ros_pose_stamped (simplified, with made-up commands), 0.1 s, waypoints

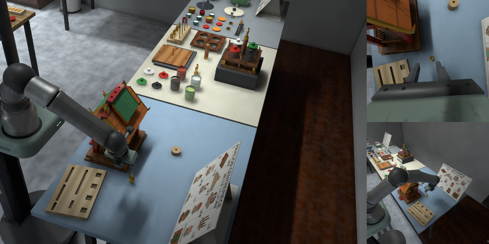R 558 -61 1013, -1 41 -91, 100 0 -1, 42. Base. Camera 986 -990 2149, -17 73 -66, 95 31 10
pose: {position: {x: 0.5580, y: -0.0614, z: 1.0134}, orientation: {x: -0.692, y: -0.691, z: -0.145, w: 0.151}}
gripper: {position: 0.0418}
base: {forward: 0.0000, left: 0.0000, turn_left: 0.000}

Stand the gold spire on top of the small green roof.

pose: {position: {x: 0.5739, y: -0.0428, z: 0.9709}, orientation: {x: -0.691, y: -0.690, z: -0.152, w: 0.153}}
base: {forward: 0.0000, left: -0.0005, turn_left: 0.000}
